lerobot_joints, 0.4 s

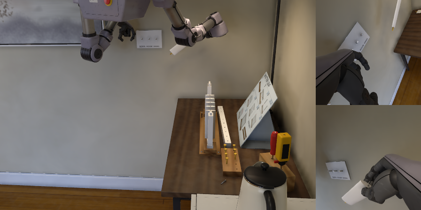R joints 37 -4 66 66 -77 -19, 614 -6 428, -28 76 -58, 81 51 28, 5, tips 15 36 124, 21 56 125, 5 56 125, -12 43 56, -28 40 51. L joints -3 3 139 1 -106 0, 371 286 430, -12 4 -99, -99 0 12, 36, tips 16 -12 113, 24 -81 115, 5 -44 74, -11 -40 66, -27 -38 59. Torso joints 795. Base. Camera -1165 -1132 853, 73 57 -37, 60 -80 -3
{"right_j1.pos": 36.6, "right_j2.pos": -3.6, "right_j3.pos": 65.9, "right_j4.pos": 65.8, "right_j5.pos": -77.4, "right_j6.pos": -19.4, "right_grip.pos": 5, "right_thumb_x.pos": 15.4, "right_thumb_y.pos": 36.0, "right_thumb_z.pos": 124.0, "right_index_x.pos": 21.3, "right_index_y.pos": 56.3, "right_index_z.pos": 125.1, "right_middle_x.pos": 5.0, "right_middle_y.pos": 55.6, "right_middle_z.pos": 125.1, "right_ring_x.pos": -11.8, "right_ring_y.pos": 42.7, "right_ring_z.pos": 55.7, "right_little_x.pos": -27.7, "right_little_y.pos": 40.1, "right_little_z.pos": 50.5, "left_j1.pos": -2.5, "left_j2.pos": 2.9, "left_j3.pos": 138.7, "left_j4.pos": 0.5, "left_j5.pos": -106.3, "left_j6.pos": 0.3, "left_grip.pos": 37, "left_thumb_x.pos": 15.5, "left_thumb_y.pos": -11.7, "left_thumb_z.pos": 113.4, "left_index_x.pos": 23.9, "left_index_y.pos": -80.9, "left_index_z.pos": 114.8, "left_middle_x.pos": 5.0, "left_middle_y.pos": -43.6, "left_middle_z.pos": 73.9, "left_ring_x.pos": -11.3, "left_ring_y.pos": -40.0, "left_ring_z.pos": 66.0, "left_little_x.pos": -27.1, "left_little_y.pos": -37.9, "left_little_z.pos": 59.0, "t1.pos": 794.9, "forward.pos": 0.0, "left.pos": 0.0, "turn_left.pos": 0.0}

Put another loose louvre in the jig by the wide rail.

{"right_j1.pos": 35.9, "right_j2.pos": 1.3, "right_j3.pos": 66.2, "right_j4.pos": 54.9, "right_j5.pos": -77.1, "right_j6.pos": 2.9, "right_grip.pos": 0, "right_thumb_x.pos": 17.5, "right_thumb_y.pos": 55.5, "right_thumb_z.pos": 116.7, "right_index_x.pos": 20.3, "right_index_y.pos": 44.9, "right_index_z.pos": 120.4, "right_middle_x.pos": 5.0, "right_middle_y.pos": 46.3, "right_middle_z.pos": 120.4, "right_ring_x.pos": -11.6, "right_ring_y.pos": 42.3, "right_ring_z.pos": 56.0, "right_little_x.pos": -27.4, "right_little_y.pos": 39.7, "right_little_z.pos": 50.7, "left_j1.pos": -2.5, "left_j2.pos": 3.0, "left_j3.pos": 138.7, "left_j4.pos": 0.5, "left_j5.pos": -106.3, "left_j6.pos": 0.3, "left_grip.pos": 37, "left_thumb_x.pos": 15.1, "left_thumb_y.pos": -11.8, "left_thumb_z.pos": 113.1, "left_index_x.pos": 23.7, "left_index_y.pos": -81.2, "left_index_z.pos": 115.0, "left_middle_x.pos": 5.0, "left_middle_y.pos": -43.6, "left_middle_z.pos": 74.0, "left_ring_x.pos": -11.3, "left_ring_y.pos": -40.5, "left_ring_z.pos": 66.0, "left_little_x.pos": -27.5, "left_little_y.pos": -38.1, "left_little_z.pos": 58.5, "t1.pos": 794.9, "forward.pos": 0.0, "left.pos": 0.0, "turn_left.pos": 0.0}
